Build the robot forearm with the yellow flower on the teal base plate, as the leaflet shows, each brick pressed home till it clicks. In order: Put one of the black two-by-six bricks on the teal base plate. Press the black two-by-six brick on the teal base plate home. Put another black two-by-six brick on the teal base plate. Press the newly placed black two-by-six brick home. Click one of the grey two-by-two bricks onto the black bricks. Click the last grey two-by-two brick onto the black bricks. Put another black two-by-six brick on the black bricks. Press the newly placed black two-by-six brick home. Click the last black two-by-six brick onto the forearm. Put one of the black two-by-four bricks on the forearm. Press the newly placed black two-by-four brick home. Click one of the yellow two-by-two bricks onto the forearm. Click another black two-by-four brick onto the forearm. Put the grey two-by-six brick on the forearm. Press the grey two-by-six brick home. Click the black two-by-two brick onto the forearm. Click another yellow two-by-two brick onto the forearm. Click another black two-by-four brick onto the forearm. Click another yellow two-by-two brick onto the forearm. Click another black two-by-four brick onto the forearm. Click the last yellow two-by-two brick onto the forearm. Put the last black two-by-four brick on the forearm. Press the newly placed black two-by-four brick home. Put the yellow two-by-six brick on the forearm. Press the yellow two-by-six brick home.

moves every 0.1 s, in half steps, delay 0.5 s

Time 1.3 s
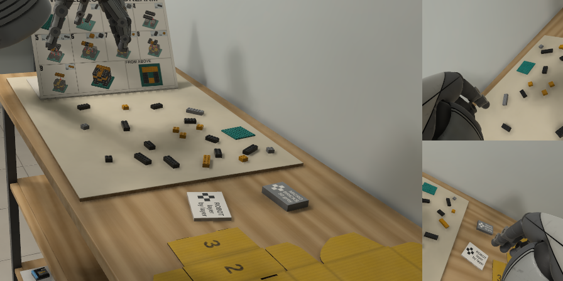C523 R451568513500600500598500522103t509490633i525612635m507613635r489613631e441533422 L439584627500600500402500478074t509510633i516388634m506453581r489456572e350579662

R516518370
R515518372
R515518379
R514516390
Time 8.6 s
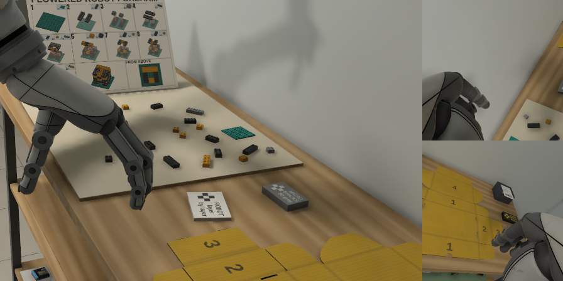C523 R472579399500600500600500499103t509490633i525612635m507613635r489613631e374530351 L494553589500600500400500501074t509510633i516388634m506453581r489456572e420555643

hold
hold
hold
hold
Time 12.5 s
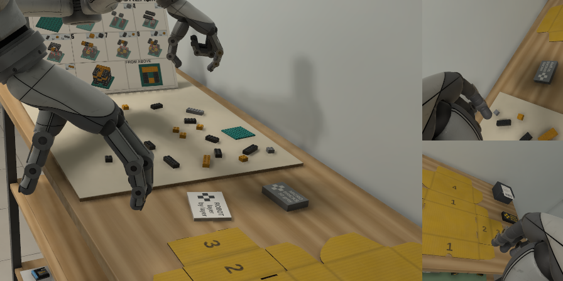C523 R472579399500600500600500499103t509490633i525612635m507613635r489613631e374530351 L499596574500600500400500509036t513485626i516413628m506453581r489456572e421579641

L410530582497562500500
L410516585497560500500e414410531
L415510582497554500500
L424510574499544501500
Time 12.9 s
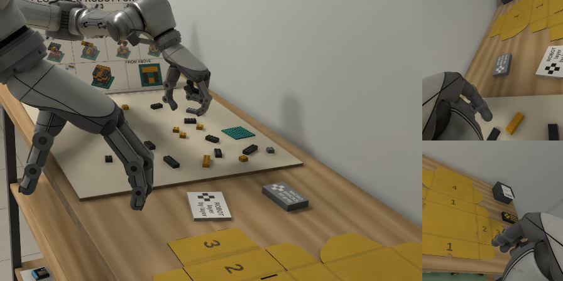C523 R472579399500600500600500499103t509490633i525612635m507613635r489613631e374530351 L494621573500600500411500546030t514482626i517417627m506453580r489456570e409589645

L433514564499536501500
L446520551500526500500
L458524540501516501500
L471522527500508503500
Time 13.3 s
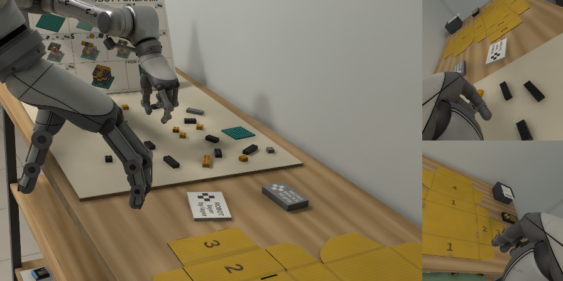C523 R472579399500600500600500499103t509490633i525612635m507613635r489613631e374530351 L476630589501600499442501581033t514483625i516415627m506453580r489456571e387573654

L482516516
L490508507
L496502501
hold
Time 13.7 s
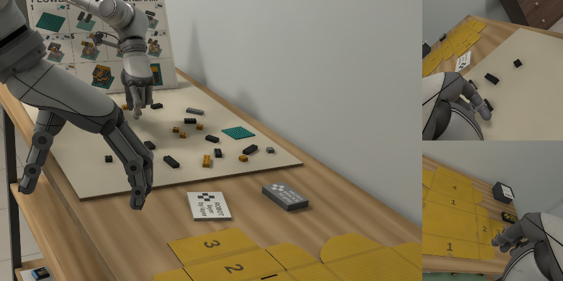C523 R472579399500600500600500499103t509490633i525612635m507613635r489613631e374530351 L462634602502600498466503594033t514483625i516415627m506453580r489456571e376562656

hold
hold
hold
hold
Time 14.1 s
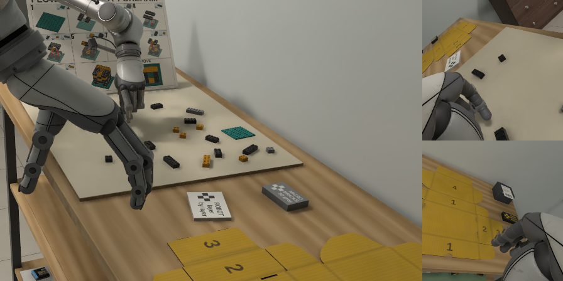C523 R472579399500600500600500499103t509490633i525612635m507613635r489613631e374530351 L457638607501600497469503595033t514483625i516415627m506453580r489456571e373562656

L499498499
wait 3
L497508503
L497518506
L499522504
L499518501
L499514499
L499512499
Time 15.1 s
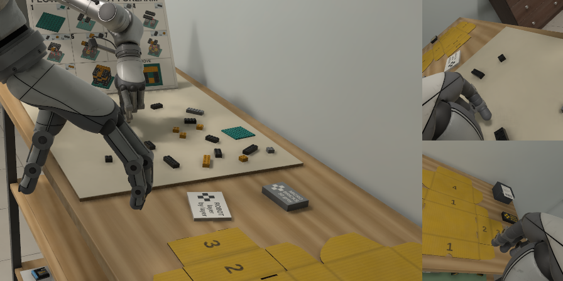C523 R472579399500600500600500499103t509490633i525612635m507613635r489613631e374530351 L458639606500600498469502595033t514483625i516415627m506453580r489456571e373562656

L497510500
L497508500
hold
L497504500
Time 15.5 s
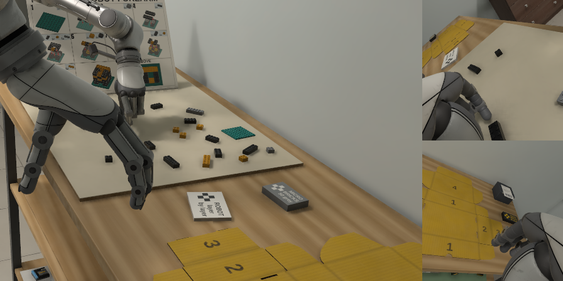C523 R472579399500600500600500499103t509490633i525612635m507613635r489613631e374530351 L458643607500600498469502595033t514483625i516415627m506453580r489456571e373566656

Lt500501501
Li500499500
hold
L499498499
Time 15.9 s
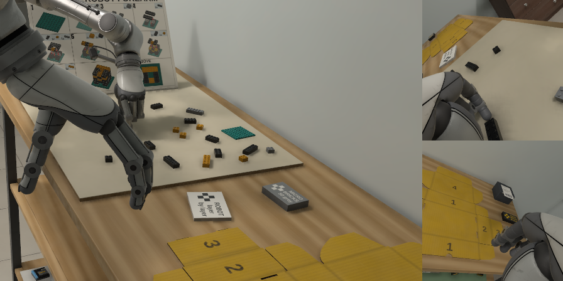C523 R472579399500600500600500499103t509490633i525612635m507613635r489613631e374530351 L458645607500600498469502595033t514483624i516415627m506453580r489456571e373568656

L499492499
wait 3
Lt500498498i500502498
Lt501495497i500505497
hold
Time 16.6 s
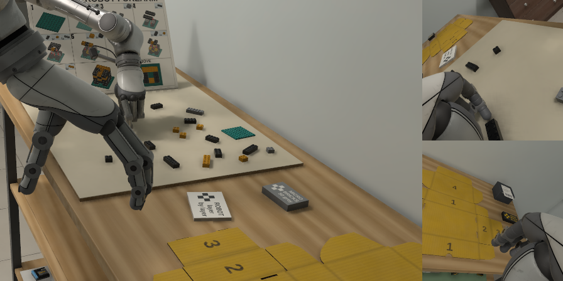C523 R472579399500600500600500499103t509490633i525612635m507613635r489613631e374530351 L458645607500600498469502595034t514484625i516415626m506453580r489456571e373568656

Li501504499
Li500504500
Li501505500
Lt500498500i500505500
Lt500497500i500501500
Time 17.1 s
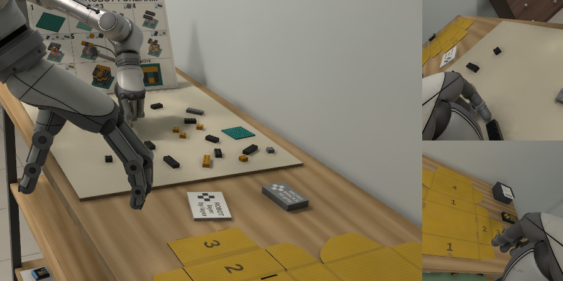C523 R472579399500600500600500499103t509490633i525612635m507613635r489613631e374530351 L458644607500600498469502595031t514482624i516417625m506453580r489456571e373568656

Lt500499500i500502499
Lt500497499i501505498m500500498r500500498
L497498500t500497499m500500496r500500497
L499486499t500495499i501506499r500500497
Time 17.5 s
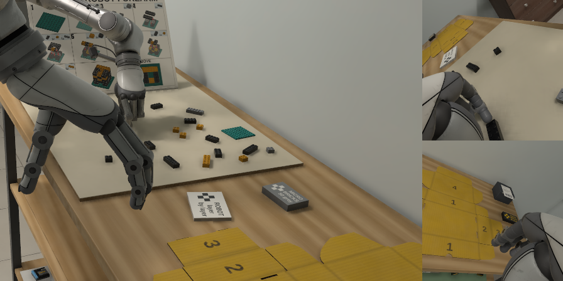C523 R472579399500600500600500499103t509490633i525612635m507613635r489613631e374530351 L458644607500600498469502595026t515480622i517422624m506453580r489456571e373568656

L500470500t500494499m501500497r500500497
L510450501500498500500i501507499m501500497r500500497
L525438500500494500500t501492499i501508498m500500497r500500497
L561450503500490503500
L593470504500488503500t501491499i501509497m500500497r500499497
L616486503499484501500
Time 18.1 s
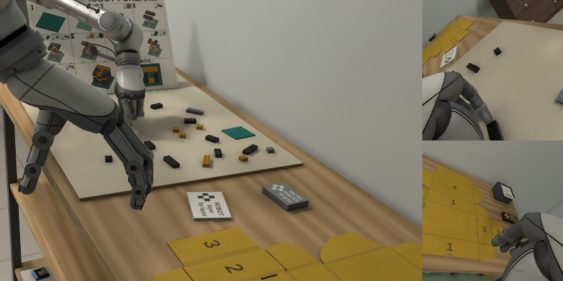C523 R472579399500600500600500499103t509490633i525612635m507613635r489613631e374530351 L458644607500600498469502595025t515480622i517424623m506453577r489456569e373567656

L622496506499482501500t501491498m500500497r500499497
L620498505497482503500t501491498m500500497r500499497
L622498503499480501500
L619500503501480501500
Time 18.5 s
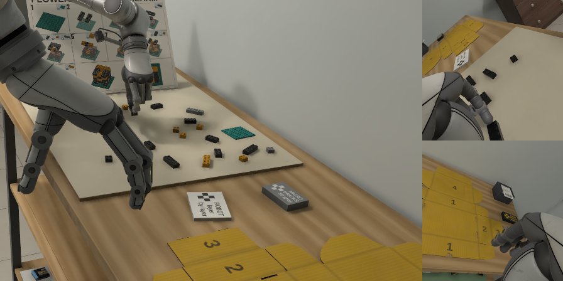C523 R472579399500600500600500499103t509490633i525612635m507613635r489613631e374530351 L464632607500600498465502594025t515480622i517424624m507453573r489456565e377564656

L615502505501482501500t501491498m500499499r500499499e601524450
L601512505500486500500e590516450
L585524504500490500500
L561536503501492499500
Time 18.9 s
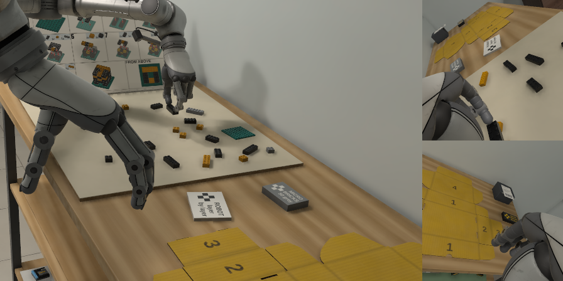C523 R472579399500600500600500499103t509490633i525612635m507613635r489613631e374530351 L490631609497600496454503589025t515479623i517424624m507453570r489455562e397580651

L542540502
L526536502
L514526503500498497500
L504512501
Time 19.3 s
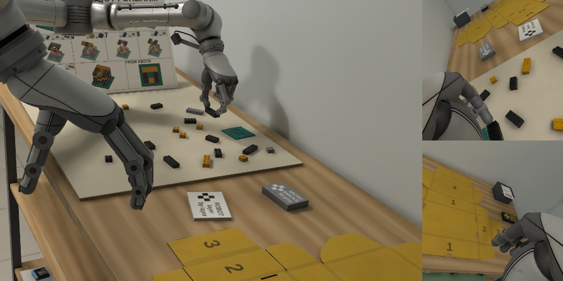C523 R472579399500600500600500499103t509490633i525612635m507613635r489613631e374530351 L513631609495600494444502583025t515479622i517424624m507452568r489454560e419586641

L499502501
hold
hold
L500500497501498501500
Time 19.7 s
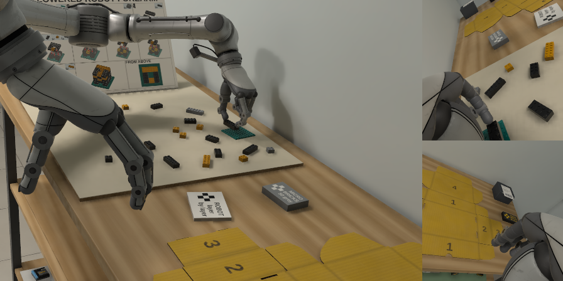C523 R472579399500600500600500499103t509490633i525612635m507613635r489613631e374530351 L526640609495600494441502580026t515479622i517424624m507452568r489454560e429590633

L503502494503496503500
L501504496
L499506499
L497504500
